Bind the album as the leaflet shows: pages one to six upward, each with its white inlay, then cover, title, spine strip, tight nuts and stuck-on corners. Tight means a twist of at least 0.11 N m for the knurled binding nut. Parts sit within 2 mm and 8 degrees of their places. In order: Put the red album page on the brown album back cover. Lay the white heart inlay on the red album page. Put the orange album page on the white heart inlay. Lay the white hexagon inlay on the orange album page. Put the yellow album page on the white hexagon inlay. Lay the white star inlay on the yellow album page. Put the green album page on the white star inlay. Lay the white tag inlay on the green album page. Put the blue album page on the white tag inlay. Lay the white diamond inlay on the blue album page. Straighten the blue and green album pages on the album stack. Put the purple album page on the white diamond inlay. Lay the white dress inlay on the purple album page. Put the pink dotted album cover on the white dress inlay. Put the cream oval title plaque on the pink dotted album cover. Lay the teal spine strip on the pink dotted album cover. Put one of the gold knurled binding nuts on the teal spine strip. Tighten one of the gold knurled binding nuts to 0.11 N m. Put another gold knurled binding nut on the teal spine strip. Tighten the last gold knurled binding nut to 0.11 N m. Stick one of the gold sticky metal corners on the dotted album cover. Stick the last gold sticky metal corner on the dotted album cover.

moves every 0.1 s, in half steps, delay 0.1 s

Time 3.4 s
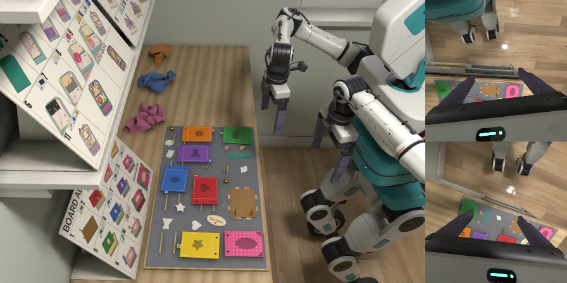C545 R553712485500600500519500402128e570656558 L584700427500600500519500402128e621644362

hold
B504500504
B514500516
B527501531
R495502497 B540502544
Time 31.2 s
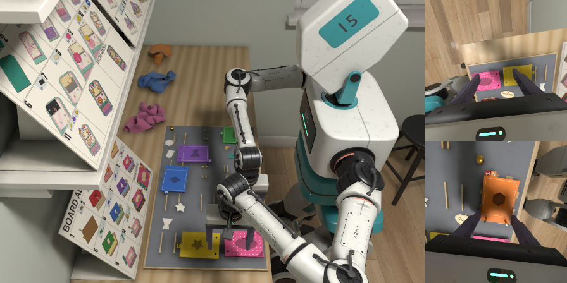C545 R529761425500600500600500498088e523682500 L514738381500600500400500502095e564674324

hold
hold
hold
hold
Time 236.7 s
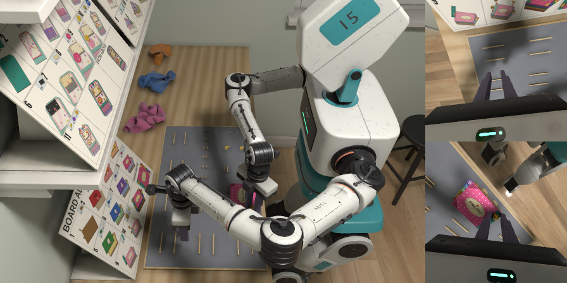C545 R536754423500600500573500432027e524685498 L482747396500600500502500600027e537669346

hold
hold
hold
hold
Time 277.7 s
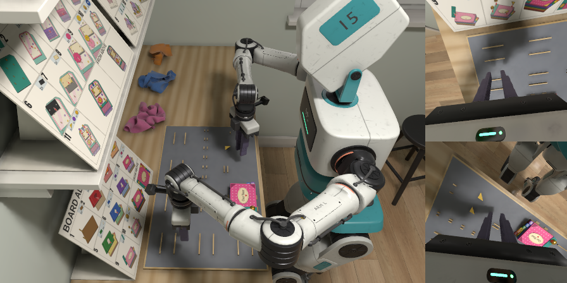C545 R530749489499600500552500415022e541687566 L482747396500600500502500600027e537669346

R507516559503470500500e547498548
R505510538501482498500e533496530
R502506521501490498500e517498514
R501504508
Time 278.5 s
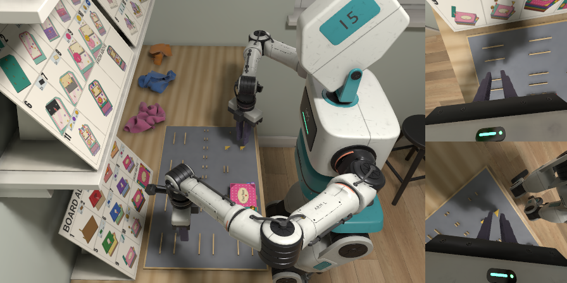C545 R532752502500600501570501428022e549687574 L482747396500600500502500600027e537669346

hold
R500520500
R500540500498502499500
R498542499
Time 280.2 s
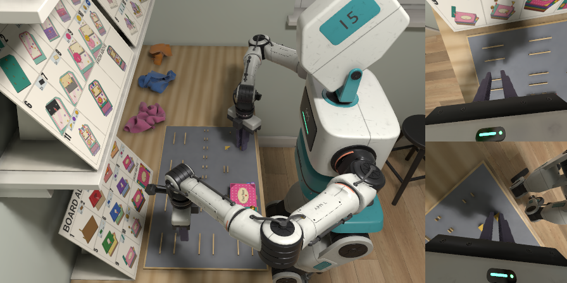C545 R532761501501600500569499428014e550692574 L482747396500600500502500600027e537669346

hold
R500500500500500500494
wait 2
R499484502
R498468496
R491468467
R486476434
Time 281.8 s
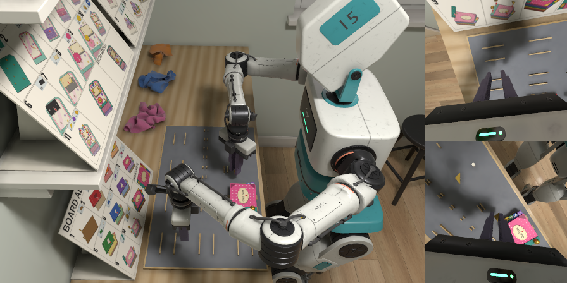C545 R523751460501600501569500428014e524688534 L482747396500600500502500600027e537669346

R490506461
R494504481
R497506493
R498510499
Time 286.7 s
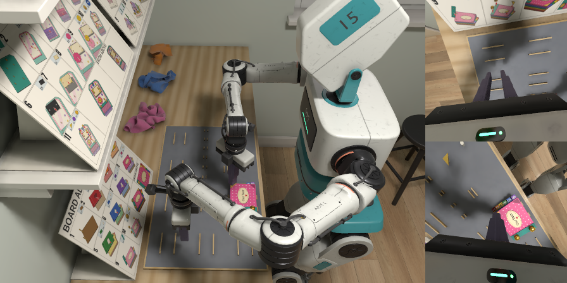C545 R520752450500600500569500427000e522689524 L482747396500600500502500600027e537669346

R502516497
R501512498
R500510500
R500510500
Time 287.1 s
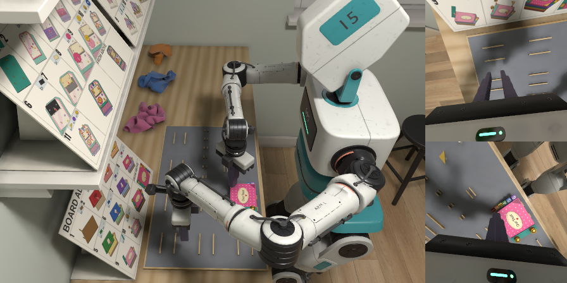C545 R521754449500600500569500427000e523690524 L482747396500600500502500600027e537669346

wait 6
R500498500
R500486507500500500523
R497478542500500500500
R495478580
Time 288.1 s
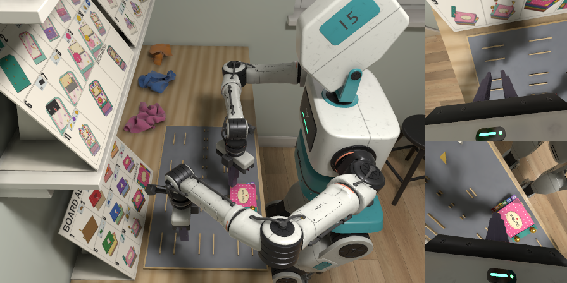C545 R520752451500600500569500427000e523689528 L482747396500600500502500600027e537669346

R493482610e527484604
R493486625
R492494629501498498500
R493504627
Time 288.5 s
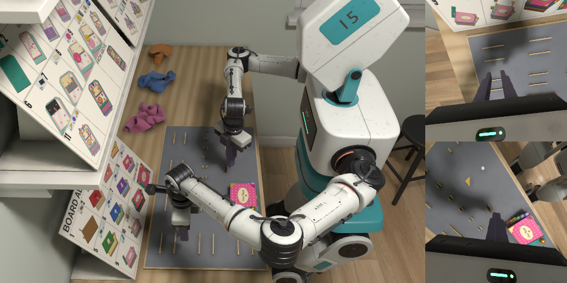C545 R519749472499600500569500427000e528687546 L482747396500600500502500600027e537669346

R493510610
R494512589
R495510563
R498508540
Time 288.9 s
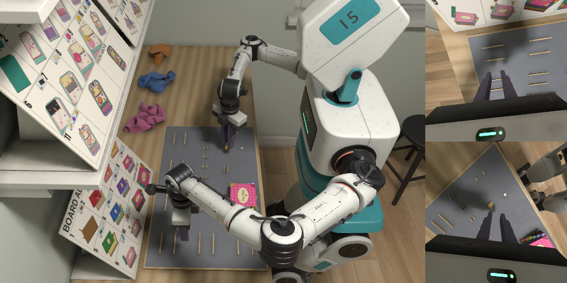C545 R517750496500600500569500428023e542688567 L482747396500600500502500600027e537669346

R498506520
R499504509
hold
hold
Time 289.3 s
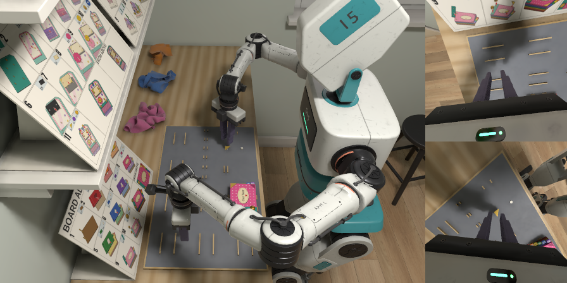C545 R517752502500600500569500428023e546688571 L482747396500600500502500600027e537669346

hold
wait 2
R500520500
R498540499
R498540499e502512501
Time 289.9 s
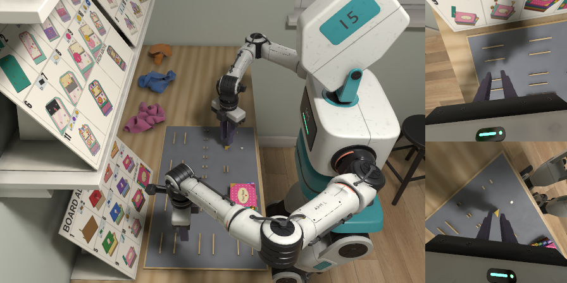C545 R517753502500600500569500428023e546689571 L482747396500600500502500600027e537669346

R500530500e502506501
R500520500
R500512500
hold
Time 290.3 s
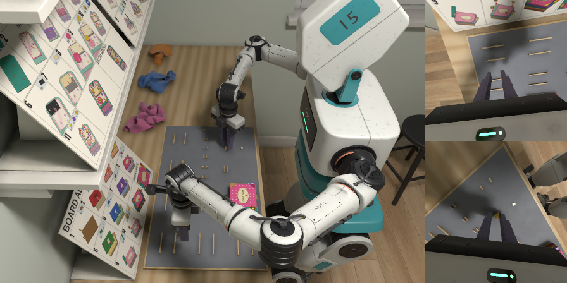C545 R517761502500600500569500428023e546691571 L482747396500600500502500600027e537669346

R500502500500500500492
hold
hold
hold
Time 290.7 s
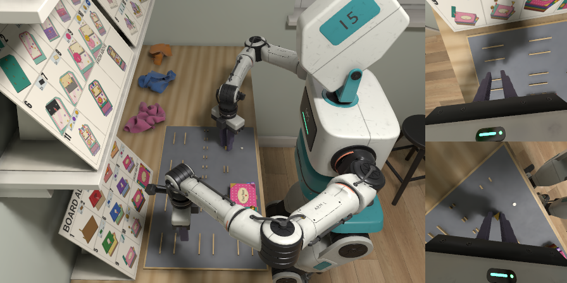C545 R517761502500600500569500428015e546691571 L482747396500600500502500600027e537669346

R500500500500500500494
hold
R500500500500500500494
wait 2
R500484500
R503468495500504500500
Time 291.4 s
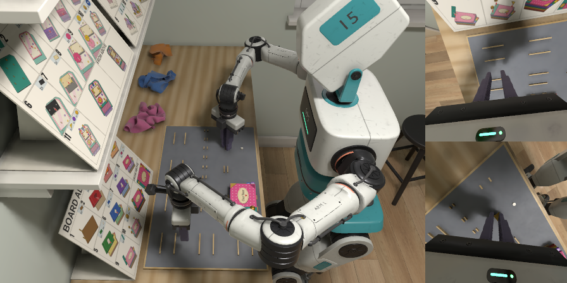C545 R517761502500600500569500428014e546691571 L482747396500600500502500600027e537669346

R513468468500528500500
R527476434500556500500
R537478409500576500500
R543480398500588500500e438498417
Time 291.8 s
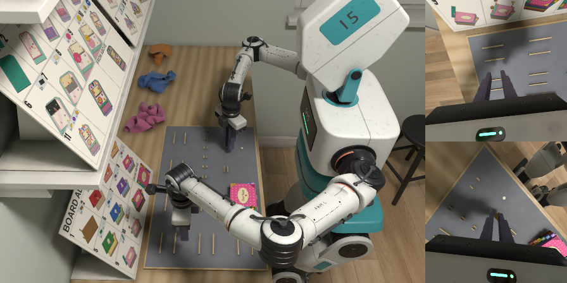C545 R520755494500600500552500415014e541690566 L482747396500600500502500600027e537669346

R545486395500594500500
R546490393498594499500
R545496390498596499500
R544500396497592500500
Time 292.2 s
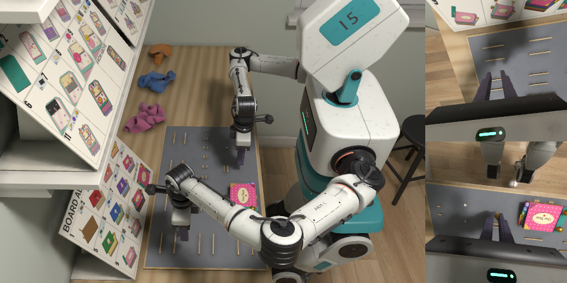C545 R531751468500600501477501403014e526691539 L482747396500600500502500600027e537669346

R537502413497576500500
R527504434497558500500
R516504460498538499500
R508504481498520499500
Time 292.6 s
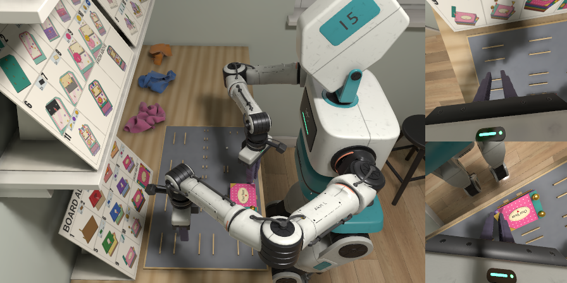C545 R539752451501600501431501427014e523694523 L482747396500600500502500600027e537669346

R502506494
R501510498
R500508500
R500504500
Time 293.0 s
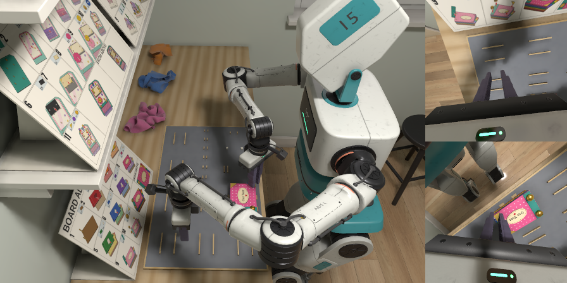C545 R539753449501600500427501431014e523695522 L482747396500600500502500600027e537669346

hold
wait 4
R498500499
R498502499
R498504499499500502500
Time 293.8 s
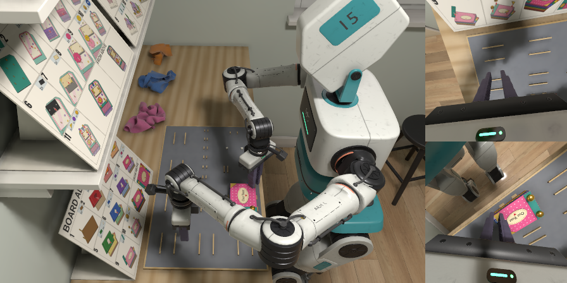C545 R539754449501600500428501431014e523695522 L482747396500600500502500600027e537669346

R500504500
hold
R500502500
hold
hold
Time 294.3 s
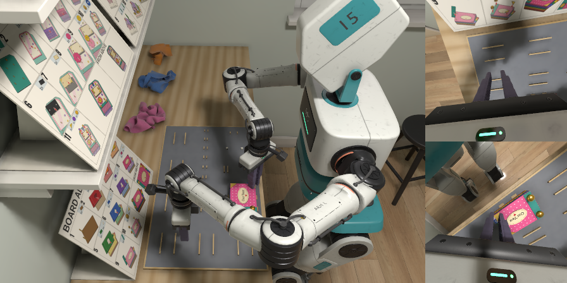C545 R539754449500600499428500431014e523695523 L482747396500600500502500600027e537669346

R500500500502500501510
R500500500500500500509
hold
hold
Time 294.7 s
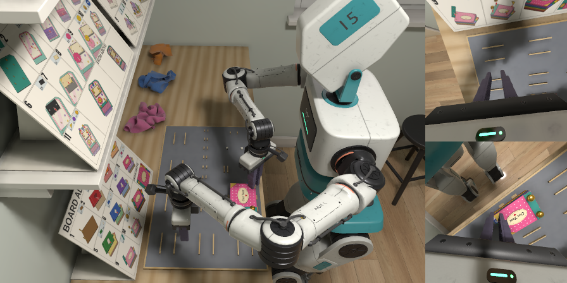C545 R539754449500600499428500431023e523695523 L482747396500600500502500600027e537669346

hold
R500494500
R500490500
R500486500
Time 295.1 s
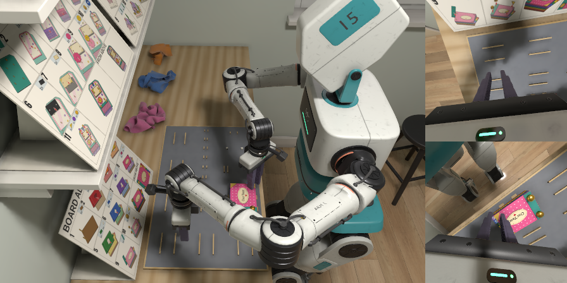C545 R539754449500600499428500431023e523695523 L482747396500600500502500600027e537669346

R500486500
hold
hold
hold
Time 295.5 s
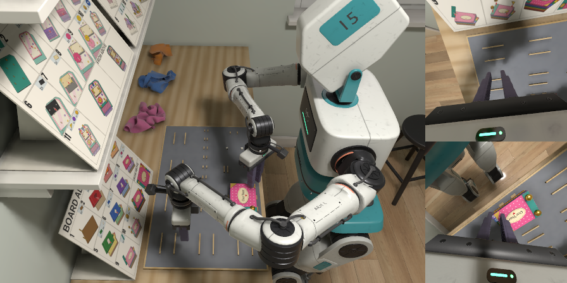C545 R539752449500600499428500431023e523694522 L482747396500600500502500600027e537669346

R500500500502500501477
hold
hold
hold
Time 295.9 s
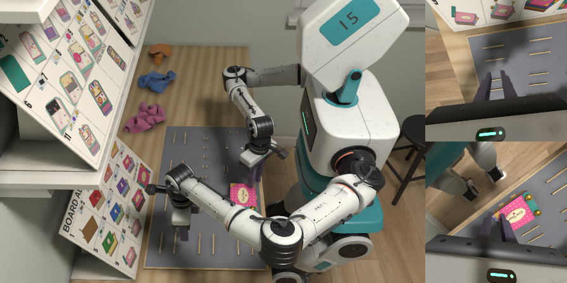C545 R539752449500600500428500431023e523694522 L482747396500600500502500600027e537669346

hold
hold
R498504499
R500514497
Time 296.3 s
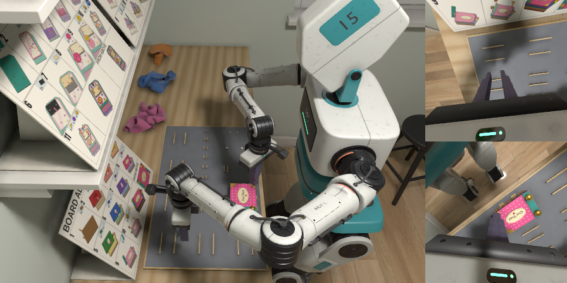C545 R539752449500600500428500431000e523694522 L482747396500600500502500600027e537669346

R500518497
R500512500
R500508500
R500510500
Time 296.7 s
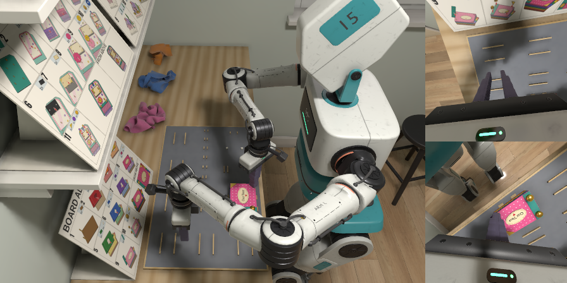C545 R539754449500600500428500431000e523695522 L482747396500600500502500600027e537669346

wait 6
R500500500
R501488506498500499540
R500464532498500499540e501478533
R501444562500502500540e504464557
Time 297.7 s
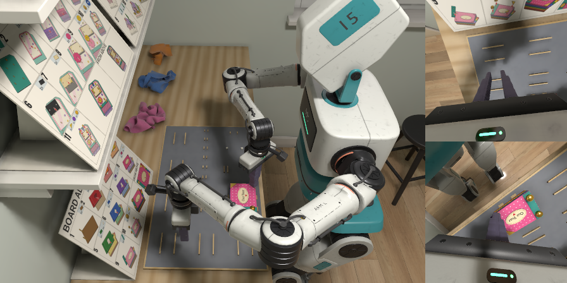C545 R539753449500600500428500431000e523695522 L482747396500600500502500600027e537669346

R502432584500500500540e511438581
R502428594501500498540e520426593
R502434584501500498540e529424587
R503448566501500498540e529446567
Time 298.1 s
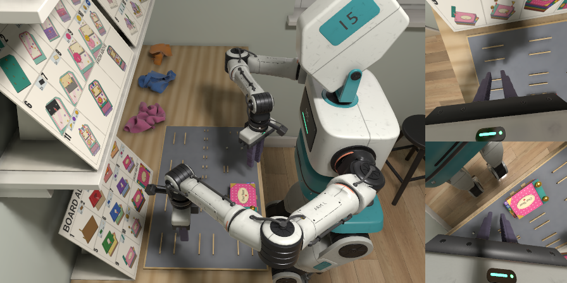C545 R539737468500600499427499431045e527679544 L482747396500600500502500600027e537669346

R503468541501500498540e521470537
R501484523503500500537
hold
R499498502501500498500
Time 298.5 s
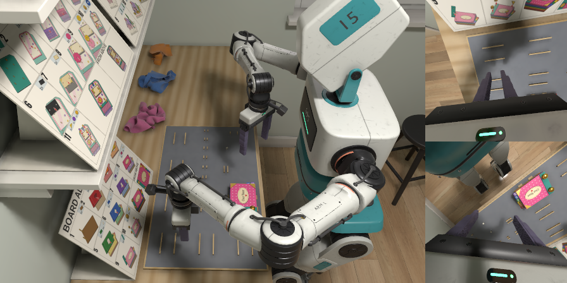C545 R539731476500600500427500431110e530675550 L482747396500600500502500600027e537669346

hold
hold
hold
hold
